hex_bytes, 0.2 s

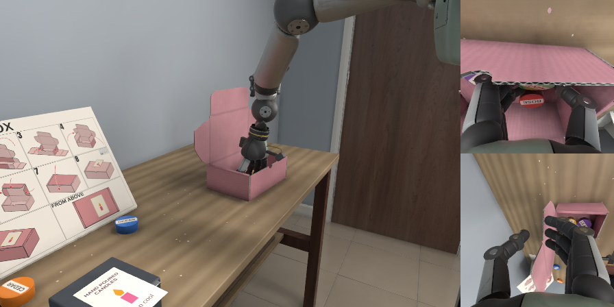R 102 158 1178, -38 91 14, 71 39 -59, 25, tips 0 -22 145, 23 21 146, 0 21 146, -23 21 146. L 58 396 958, -19 98 3, -57 -9 -82, 47, tips 0 32 145, 23 -27 146, 0 -33 146, -23 -28 146. Base. Camera 423, 0 30 95, 100 -2 0

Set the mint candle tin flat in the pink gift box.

800800800800800800CC180080080080080080080080080080080080081480080B81384D803BFD800800800800800800800800800800800800800800800
